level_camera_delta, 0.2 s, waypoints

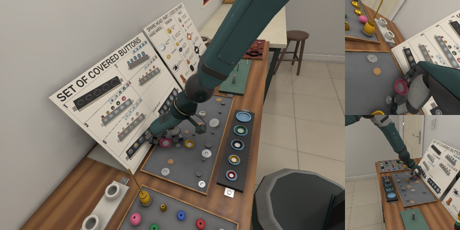R -78 466 365, -2 100 7, -100 -2 -5, 29, tips 16 17 107, 16 77 108, 7 44 74. Camera 474, -8 68 73, 99 12 0

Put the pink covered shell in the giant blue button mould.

R500500500500500500493t500505500i500495500m500500500
